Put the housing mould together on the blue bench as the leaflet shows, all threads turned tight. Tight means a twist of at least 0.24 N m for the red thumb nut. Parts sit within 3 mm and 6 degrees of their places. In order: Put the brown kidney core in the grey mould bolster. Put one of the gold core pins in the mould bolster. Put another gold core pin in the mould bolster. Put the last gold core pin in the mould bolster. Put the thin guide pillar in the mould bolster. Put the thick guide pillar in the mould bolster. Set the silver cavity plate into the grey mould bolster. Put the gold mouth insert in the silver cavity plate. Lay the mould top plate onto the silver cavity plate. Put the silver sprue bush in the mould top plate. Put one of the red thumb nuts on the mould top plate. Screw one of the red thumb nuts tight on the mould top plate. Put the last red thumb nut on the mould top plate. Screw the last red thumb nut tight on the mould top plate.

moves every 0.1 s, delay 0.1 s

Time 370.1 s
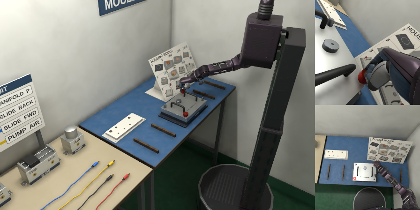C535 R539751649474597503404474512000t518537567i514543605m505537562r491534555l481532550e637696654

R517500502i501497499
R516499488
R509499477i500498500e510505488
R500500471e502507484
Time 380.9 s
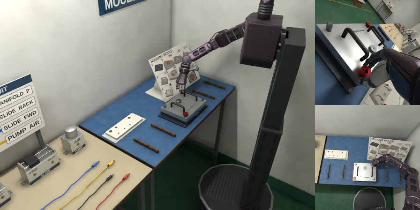C535 R541751647500600500464500407026t512520605i520559606m505559605r492533556l482533550e602672673

Rt502520494i499489497m500492497r500500498l500500499
Rt504534485i498481494m499484493l500500498
Rt505539479i497478491m499480490r500500497
Rt505538480i497478491m500482491l501500498
Rt505539480i497475491m500481492r500500498l501500498
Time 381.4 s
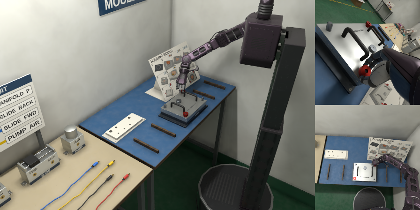C535 R541751647500600500464500407022t512523604i520558605m504556604r492533553l482533548e602672673

Rr500500498
Rt506539479r500500498l500500498
hold
Rt510539478m502484492r500500498l500500498
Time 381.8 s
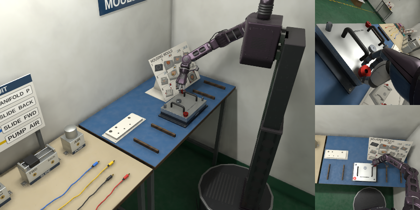C535 R541751647500600500464500407019t509523604i525555605m502554604r492533551l482533545e602672673

hold
R501499498500502500500
R501499498500510500500t511539479i491477490m500483492r500501498l500501499
R502500498501520500500
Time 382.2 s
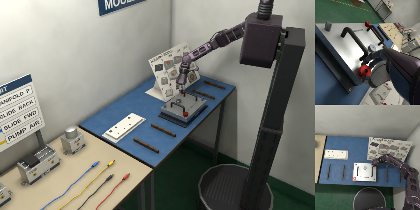C535 R541751647500600500459500409019t509523604i526554605m505555604r492533549l482533544e604672674

R502500499501531500500e515491515
R502500499501537500500t513539478i489477489r500501499l500501499
R501500498500536500500e512492511
R501500498499532500500e517505504
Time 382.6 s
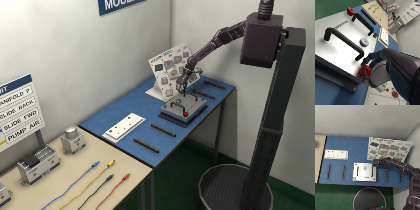C535 R541751647500600501423501437020t513523604i521558606m503554604r492535547l482535543e609669679

R501500496499532500500
R501500495500535500500i499475490m501486494r499501500
R501499495500539501500
R501499495500541501500t502540478m501488494
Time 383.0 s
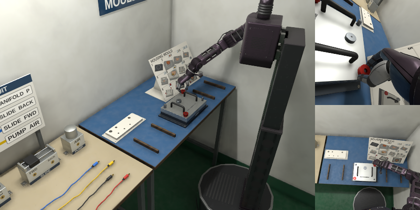C535 R541751648501600500402501480019t520523604i513558605m503552604r491535547l482535543e619678675

R500499495500543501500
R499499495500543500500t498539479
R499499495500543500500
R498499495501543501500t497539478r500501499e495523464
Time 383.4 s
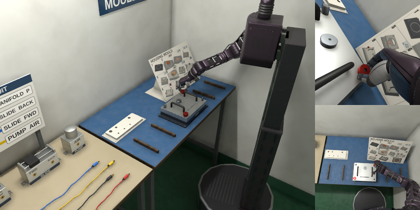C535 R542752648501600499408501539019t519523604i513558605m503552604r491535547l482535543e624691662

R498499496501540501500
R497499497500532500500t497539479
R497499498500521500500
R498499498500511500500
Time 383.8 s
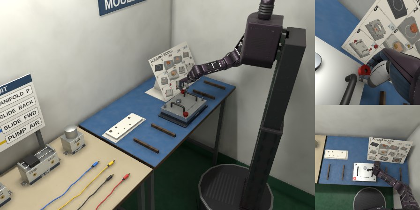C535 R542751647501600499434501575020t512523604i514558605m503554604r491536547l482535542e621697651

Rt502539479m502485493
hold
hold
Rt501526490i503483494m500490496
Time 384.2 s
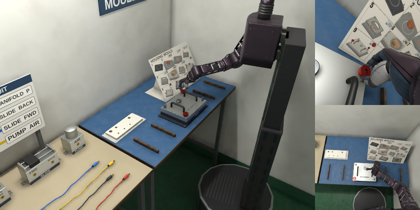C535 R542751647500600499437501577021t510523604i515558605m505555604r491536547l482535542e621697650

Rt501505499i500497499m499498499
Rt502498500i499502500m499501500
Rt502497500i497504500m499503500
Rt503491499i499508500m500508500r500499501l500500501
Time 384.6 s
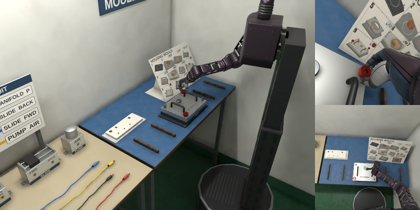C535 R541751647500600499437501577026t509519604i515560605m503557605r491536547l482535542e621697650

Rt503490500i501511500m501511500
Rt502493500i504506500m502507500r500498505l500499503
Rt501499501i504500500m502503501r500499503l501498505
R500500500501497500500i503497500r500499506
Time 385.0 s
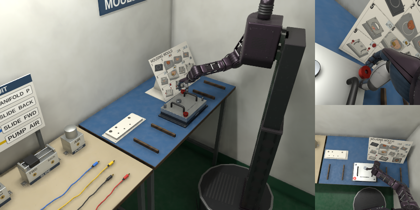C535 R541751647501600499437501577043t512511604i518568605m505566605r491534550l482534546e620697650

R500500499501489500500l500500503
R500500499500479500500i501499500r500500504l500500501
R500500500500469500500t500501500l500500501
R500500500500461500500l500500501e508480536
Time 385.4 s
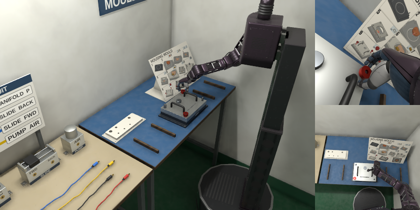C535 R541752647501600500418500557041t512512605i520566605m505566606r491534555l482533549e623694656

R500499499500457500500
R500499499499456500500
R500499499499455500500l501500501
R500499500499459500500
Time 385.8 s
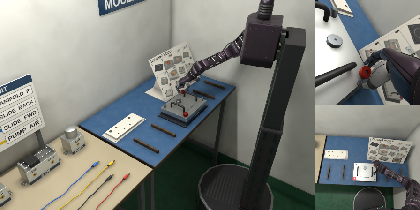C535 R541752646501600501400501500040t512513605i520566605m505566606r491534555l482533549e622684670

R500499501499468500500
R499499501499479500500
R500499500500490500500
hold
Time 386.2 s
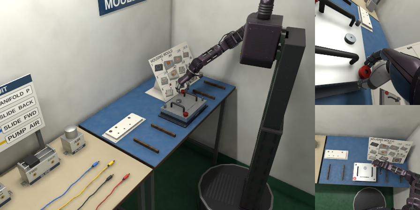C535 R541751647500600500406501467040t512513605i520566605m505566606r491534556l482533550e617676677

hold
hold
Rt500505500i500495500m500494500
hold
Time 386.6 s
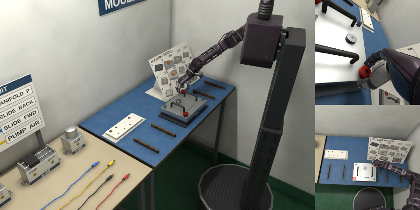C535 R541751647501600500406501467038t512514605i520565605m505565606r491534556l482533550e617676677

R500499498t500505500i500495500m500494500
Rt500505500i500495500m500494500
Rt500504500i500495500m500494500
Rt500505500i500495500m500497500
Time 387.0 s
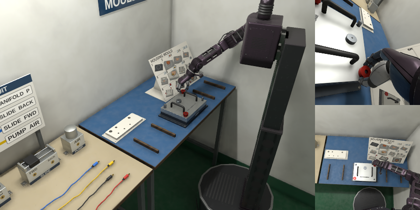C535 R541751647501600500406501467026t513519605i520558606m505558606r491534556l482533550e617676677

Rt500505499i500497500m500497499
Rt502522493i499490497m499489495r500500498l500500499
Rt504536484i498483494m499482491l500500498
Rt505541478i497479491m499479489r500500497
Rt505539479i497480492l501500498
Rt505540479i497479492m499477489r500500498l501500498
Rr500500498
Rt505540478r500500498l500500498
hold
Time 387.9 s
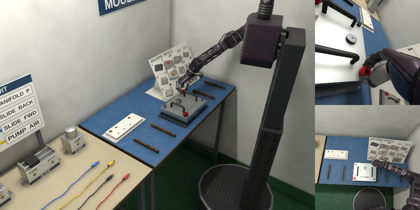C535 R541751647501600500406501467021t513522604i521556605m505557605r492534551l483533546e617676677

R500500499500503500500r500500498l500500498
R500500499500512501500
R500500499500520501500
R500500499500524500500r500501498l500501499
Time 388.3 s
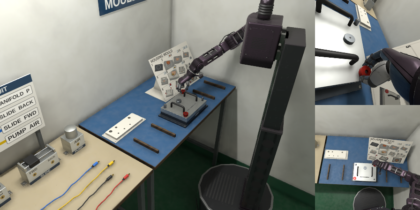C535 R541751647500600500402500481021t513522604i521556605m505557605r492534549l482533544e621680674

R500500499500522500500
R500500499500513500500
hold
hold
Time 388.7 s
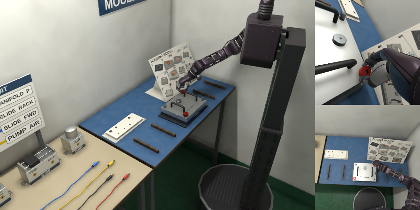C535 R541751647500600500400500501021t513522604i521556605m505557605r492535548l482534544e623684670

R500499500500506500500e501501499
R500499499500512500500
R500500499500520500500
R500500499500526500500
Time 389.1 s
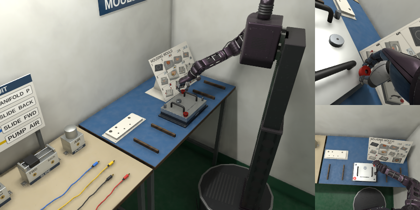C535 R541751647500600499401500517021t513522604i521556605m505557606r492535548l482534544e624687667

R500500499501524500500
R500500499501518500500
hold
R500499500500503500500
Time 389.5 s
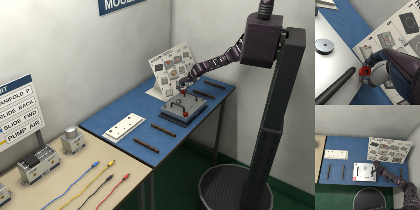C535 R541751647500600500409500541021t513522604i521556605m505557606r492535548l482534544e625692661

hold
hold
R500500499500506500500
R500500499500512500500t506540478i496479491r500501499l500501499
R500500499500520500500
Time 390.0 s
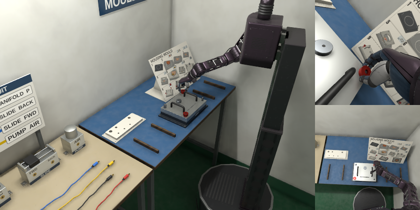C535 R541751647500600500412500547021t513522604i521556605m505557606r492535548l482534544e625693659

R500500499501526500500
R500500499501524500500e492509481
R500499499500517500500
R500499499500509500500
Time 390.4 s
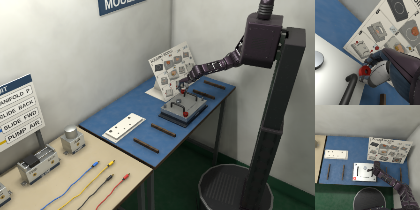C535 R541751647500600500430500572021t513522604i522555605m505557606r492535547l482535543e622697651

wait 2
Rt504534485i496483494m499481492r500501500
Rt501514496i498493498m500492497
Rt500499500i500501500m500501500r500499500
Rt500497500i500503500m500503500r500499500
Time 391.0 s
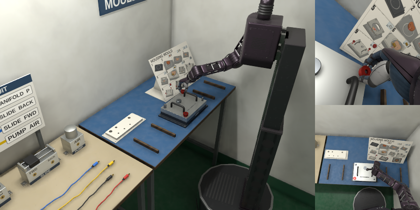C535 R541751647500600500434500575023t513521604i522556605m505557606r492536547l482535543e621697650

R500500499t500496500i501504500m500505500
Rt500490499i500510499m500510499r500499502l500499501
Rt500492500i499508500m500507500r500499505l500498504
Rt500496500i498505500m500503500l500499503
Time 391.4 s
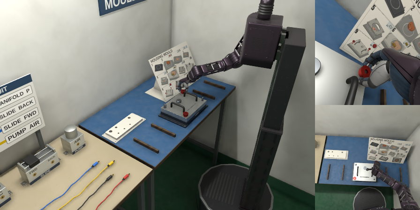C535 R541751647500600500434500575038t513514604i522564605m505565605r492534548l482535543e621697650

R500500499500499500500m500499500l501499505
R500500499500491500500t500501500i499499500r500500502
R500500499500481500500t500501500
R500499500500469500500r500500502
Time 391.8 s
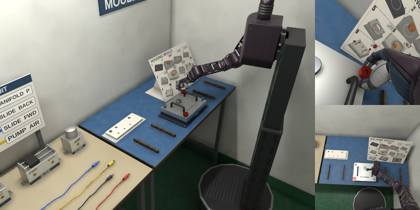C535 R541751647500600500428500570041t513512604i520566605m505566605r492534553l482533549e623696653

R500499499500459500500l500500501
R500500499500453500500r500500502e503472541
R500500499499451500500
R500499499499451500500
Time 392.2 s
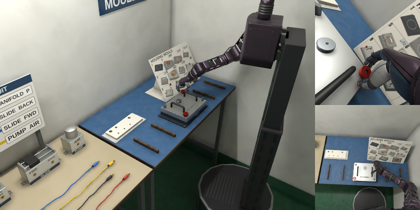C535 R541752647500600501402500519040t513513604i520566605m505566605r492534555l482533550e624686668

R500499498499452500500
R500499500499459500500
R500498502499468500500
R500498502500473500500
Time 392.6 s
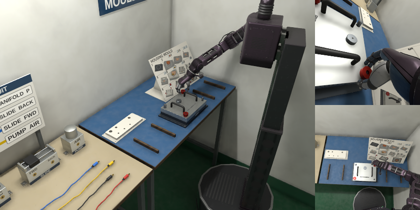C535 R541752646500600500409500458040t513513604i520566605m505566605r492534555l482533550e613671679

R500499501500475500500e484489501
R499499500500475500500
R500499498499478500500
R500499497499487500500
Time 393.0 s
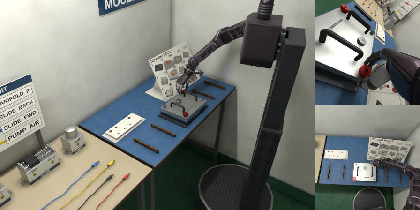C535 R541751647500600500430500429040t513513604i520566605m505566605r492534555l482533550e608670678

hold
R500499499
hold
hold
Rt500504500i500497500m500496500
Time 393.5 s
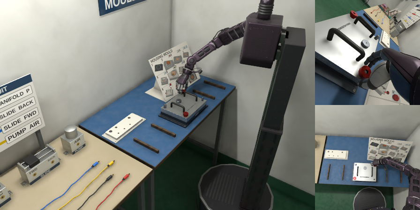C535 R541751647500600499435499424040t513513604i520566605m505566605r492534555l482533550e608670677

Rt500505500i500495500m500495500
Rm500495500
Rt500504500i500495500m500495500
Rt500504500i500495500m500495500
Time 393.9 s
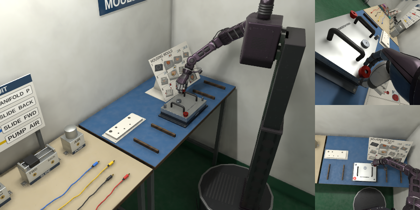C535 R541751647500600499435500424030t513517604i520560605m505560605r492534555l482533550e608670677

Ri500495500m500495500
Rt499499500i500495500m500499500
Rt500512497i499495498m500494497
Rt502529490i498488496m499487494r500500498l500500498
Rt505541479i497481492m499480490
Rt505539480r500500497
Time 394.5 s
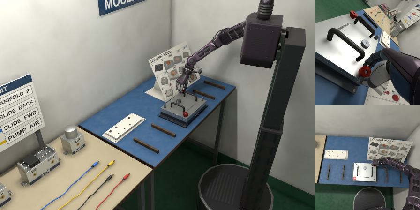C535 R541751647500600499435500424023t513521604i520556605m505557605r492534554l482533549e608670677

Rt504539480i497479492m499479490l501500498
Rr499500498
Rr499500498l500500498
hold
